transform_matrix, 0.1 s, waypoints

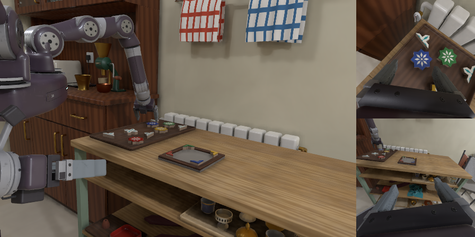R 247 -330 911, 70 66 -26, 71 -64 28, 94. L 449 552 809, 20 55 -81, 94 -33 0, 90. Base. Camera 327 -822 1120, 20 95 -22, 98 -20 4
right matrix: -0.017 0.714 0.700 0.247 0.382 -0.642 0.665 -0.330 0.924 0.278 -0.262 0.911; gripper: 0.094
left matrix: 0.269 0.943 0.195 0.449 0.765 -0.333 0.551 0.552 0.585 0.001 -0.811 0.809; gripper: 0.090
base: 0.000 0.000 0.000

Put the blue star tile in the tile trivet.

right matrix: -0.017 0.714 0.700 0.246 0.382 -0.642 0.665 -0.330 0.924 0.279 -0.261 0.910
left matrix: 0.431 0.845 0.317 0.460 0.688 -0.535 0.490 0.563 0.584 0.007 -0.812 0.811
